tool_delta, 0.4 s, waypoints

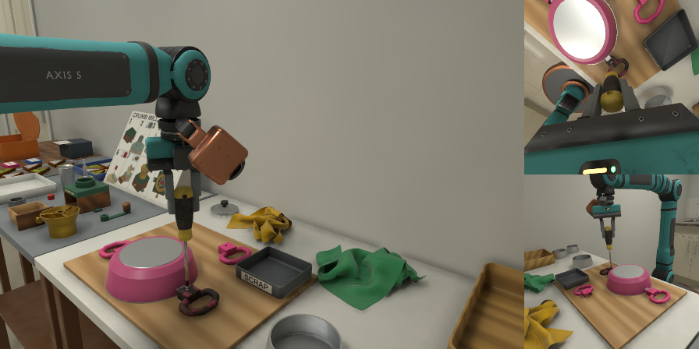R -135 236 590, 0 100 0, 94 0 34, 31. Camera 440, 1 29 96, 100 -2 0

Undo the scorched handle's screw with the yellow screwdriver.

R501501502499500429491
